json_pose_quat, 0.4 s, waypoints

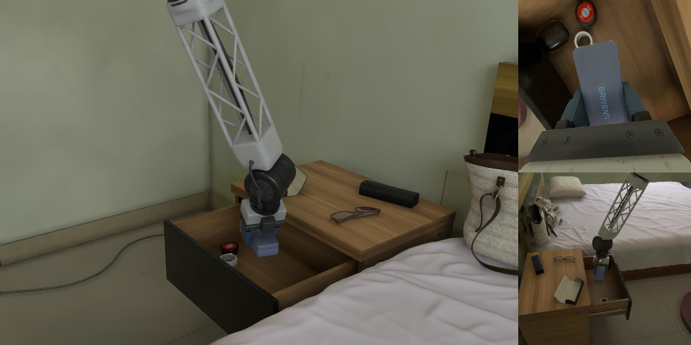R 866 237 137, -7 38 -92, 98 19 0, 53. Camera 698 -898 720, 14 93 -35, 99 -14 1
{"arm": {"position": [0.866, 0.237, 0.137], "rotation": [0.154, -0.623, -0.757, -0.128], "gripper": 0.053}}

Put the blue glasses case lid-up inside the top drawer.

{"arm": {"position": [0.866, 0.238, 0.064], "gripper": 0.044}}
